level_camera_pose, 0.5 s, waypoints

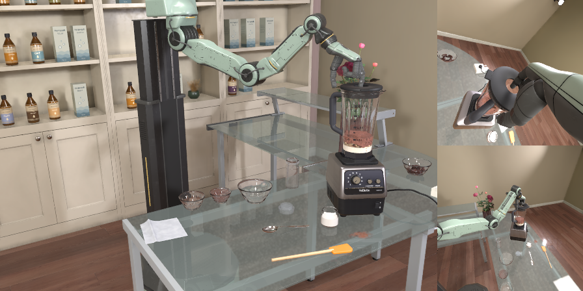R 487 268 1619, 1 100 -2, 93 -2 -37, 52, tips 19 7 149, 19 105 150, 8 53 89, -13 48 80. Camera 778, -1 29 96, 100 4 0
R622567655501600498593498463052t500500500i500500500m500500500r500500500

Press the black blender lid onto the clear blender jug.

R629558652502600499593498463053
